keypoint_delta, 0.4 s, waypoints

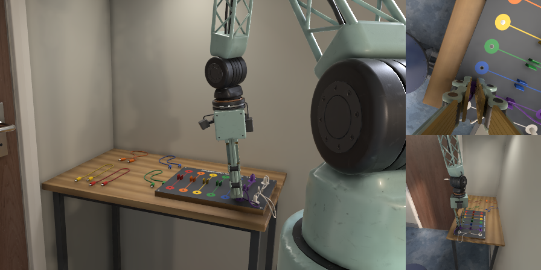R 110 434 1047, 13 99 -1, 8 0 100, 9. Base. Camera 1284, 1 25 97, 100 -3 0

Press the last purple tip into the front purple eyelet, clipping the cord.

R500510500501499510499499491 B500500500
